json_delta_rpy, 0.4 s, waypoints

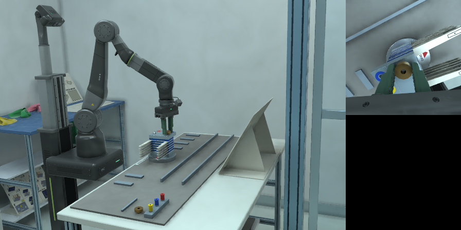R 456 64 146, 0 0 -100, -35 -94 0, 28. Base. Camera 1189 -1470 585, -41 89 -21, 91 41 -4

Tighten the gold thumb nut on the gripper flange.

{"arm": {"position": {"x": 0.3, "y": -0.4, "z": -0.4}, "rotation": {"roll": 0.0, "pitch": 0.0, "yaw": -51.5}, "grip": 0.00}, "base": {"forward": 0.1, "left": -0.1, "turn_left": 0.0}}
